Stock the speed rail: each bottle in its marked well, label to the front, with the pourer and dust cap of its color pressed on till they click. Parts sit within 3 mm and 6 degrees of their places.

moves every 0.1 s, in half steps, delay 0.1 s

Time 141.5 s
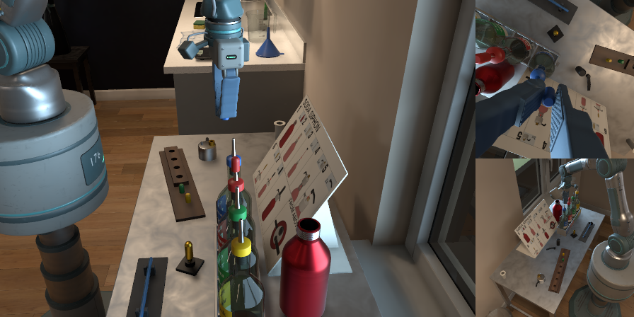C530 R494588441499600503476497597014e419479476

R507510492
R500506500
hold
hold
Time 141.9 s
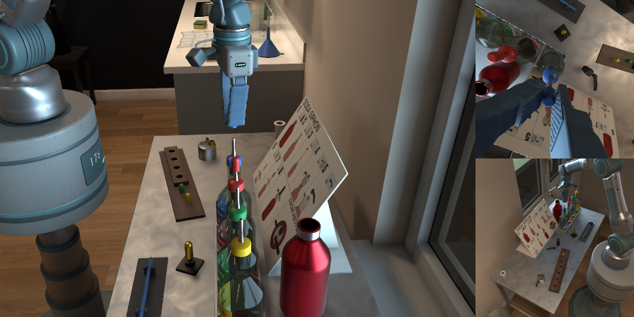C530 R497590437499600502476498597014e422481473

hold
R498498503
R497498505
hold
R497498505
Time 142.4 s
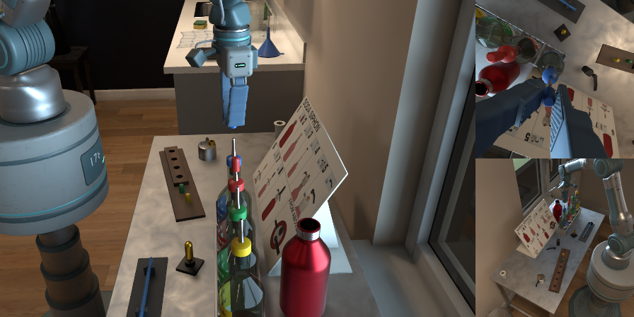C530 R497590437499600502476498597014e422481473

hold
hold
hold
R499504502
R501514503
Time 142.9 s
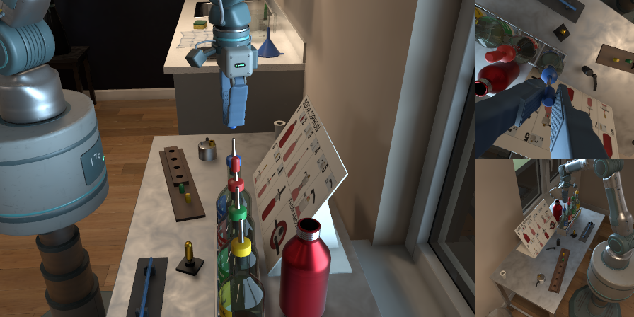C530 R497590437499600502476498597014e422481474

R501520503
R501520503
R499518502
R499516502
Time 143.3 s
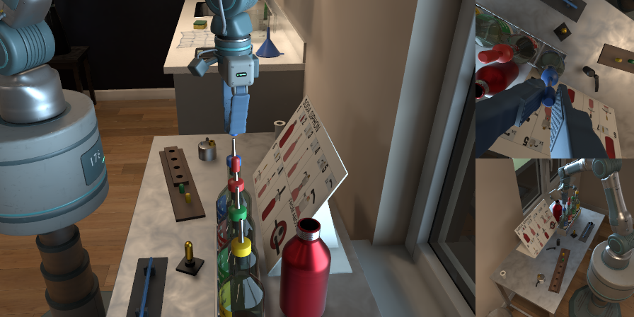C530 R497595437499600502476498597014e424482473

R499516502
R496518502
R496522502
R498524503
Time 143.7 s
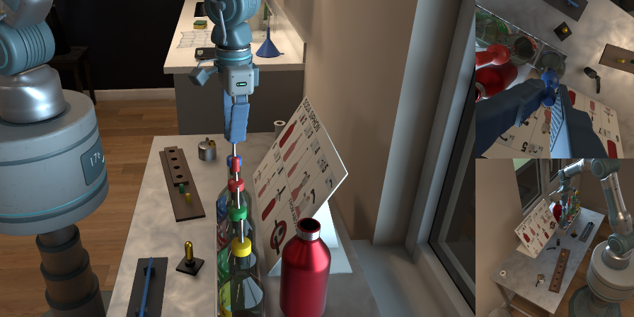C530 R497599437499600502476498597014e425483472

R498524503
R498520503
R498524503
R498528503
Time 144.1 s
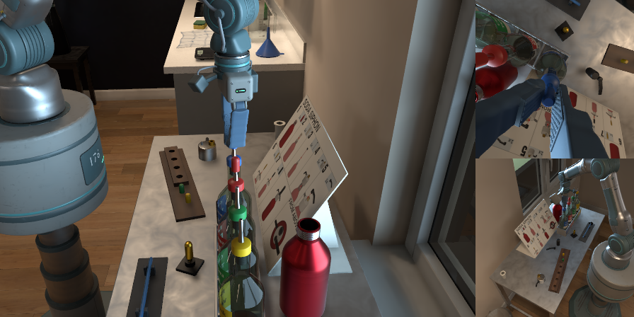C530 R497602437500600501476499597014e426484471

hold
R495518504
hold
hold
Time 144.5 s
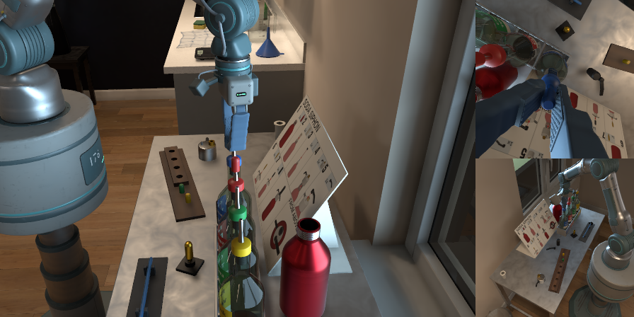C530 R497604437500600501476499597013e427485471

R495508504
R496502502502500501507
R496500502
R496500502502500501514
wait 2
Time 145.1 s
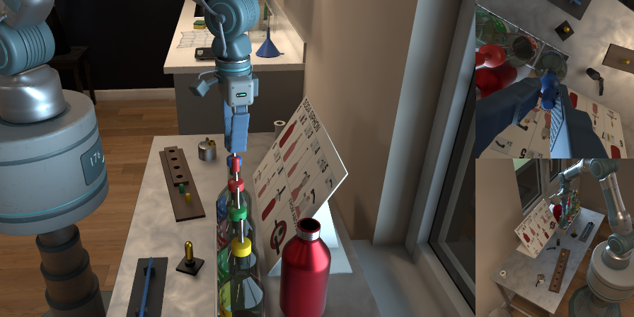C530 R497604437500600502476498597026e427485471

hold
R498494503
R496492507
R497488510
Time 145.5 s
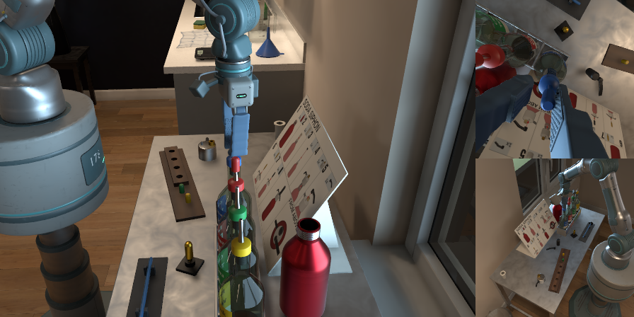C530 R497604437499600502476498597027e427485471

R496482507
R497474505
R498458503
R495438509
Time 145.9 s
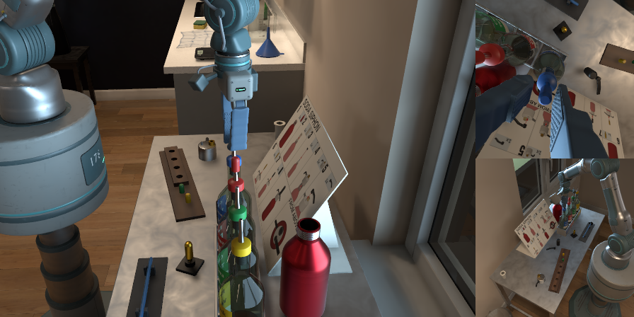C530 R497601438499600502476498597027e426484472

R482422526
R466420550
R448438576
R437462595
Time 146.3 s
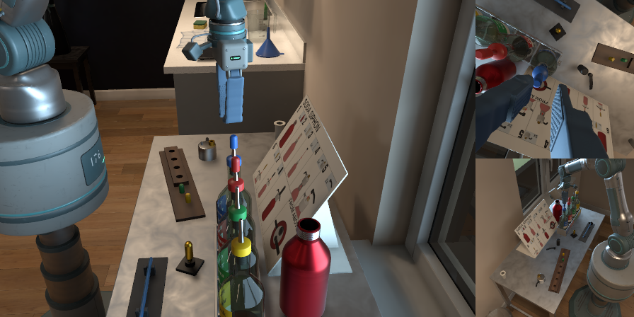C530 R494587443500600502476498597027e417477478

R433490605
R435514606500500500500
R437540602
R441560595
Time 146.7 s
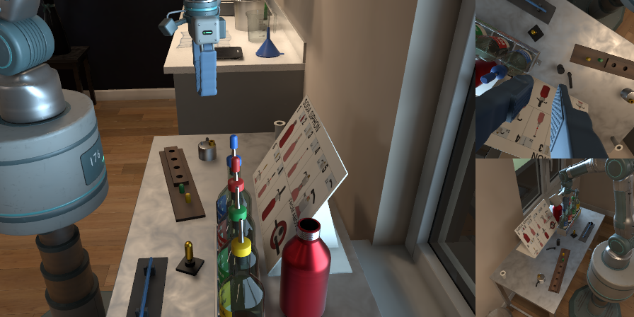C530 R481583464500600501476499597027e404470488

R449576586
R454586577
R461598570500500500500
R466604561
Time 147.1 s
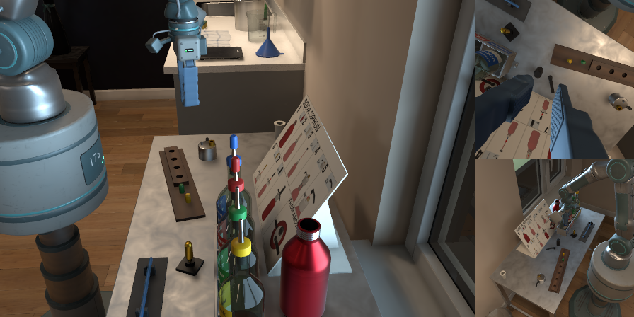C530 R471599482500600501476499597027e403469493

R471612548
R479616536
R485618526501498498500
R489618519
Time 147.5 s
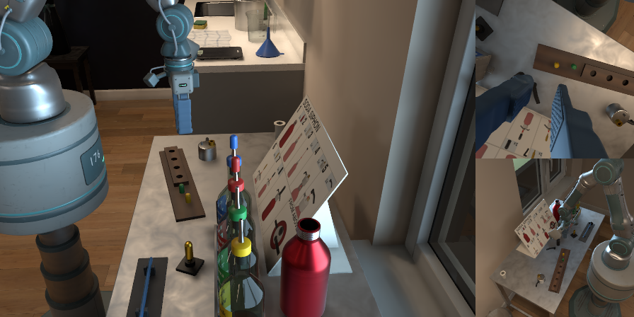C530 R465623493499600500476500597027e418475496

R490616513
R492612509
R495598504
R496584502
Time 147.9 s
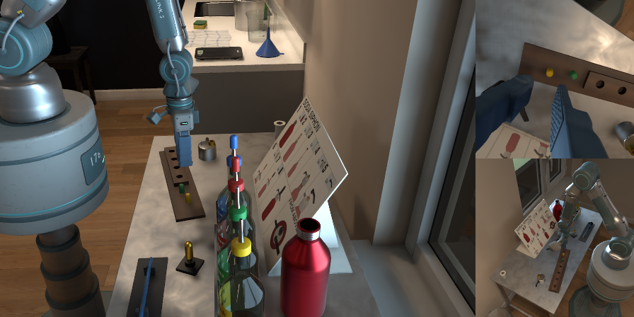C530 R464648496499600500475500597027e440491497

R497566501
R497552501
R497532501
R499518502
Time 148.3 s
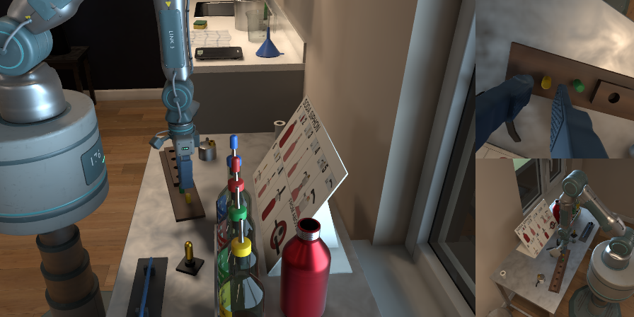C530 R463663496500600500475500597027e452504497

R499508502
hold
R498498499
hold
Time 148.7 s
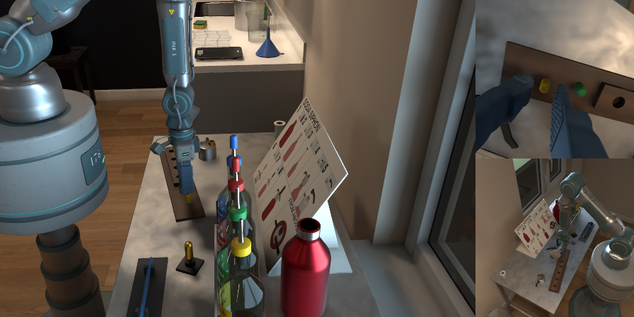C530 R463666496500600500475500597027e454507497

hold
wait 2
R501506498
R505518496
R505532496
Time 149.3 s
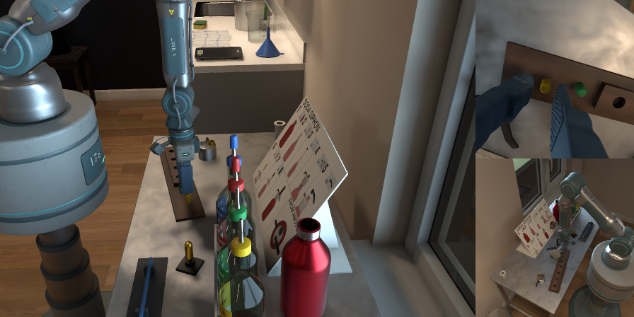C530 R464666496500600500475500597027e455507497

R503540495
R500534496
R499520497
R499506497
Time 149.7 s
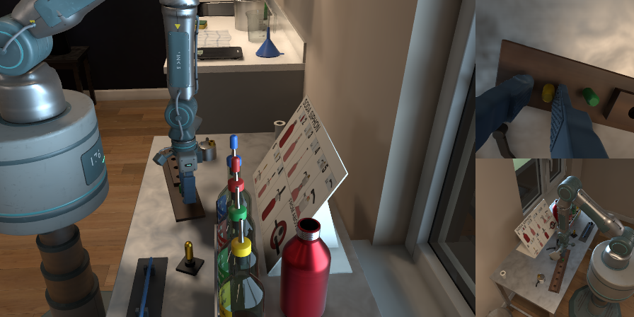C530 R465674495500600500475500597027e459515496

R498500499
hold
R499498502500500500473
hold
hold
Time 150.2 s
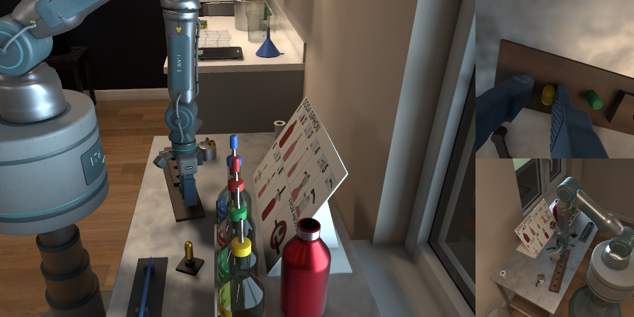C530 R465675495500600500475500597027e460516495

hold
hold
R498498499
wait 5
R498498496
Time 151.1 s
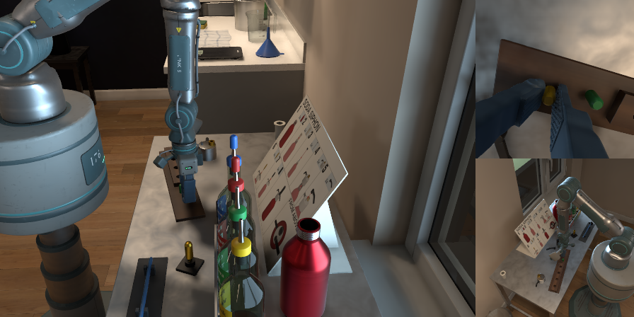C530 R465675495500600500475500597014e460516495

hold
hold
hold
R499488502
R498474499
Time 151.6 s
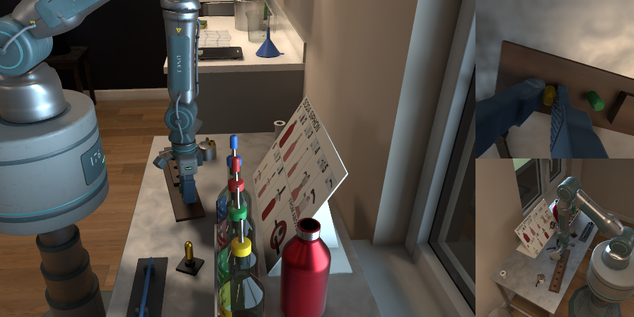C530 R465675494500600500475500597014e460516495

R501452491
R506434482
R510414464
R514400445
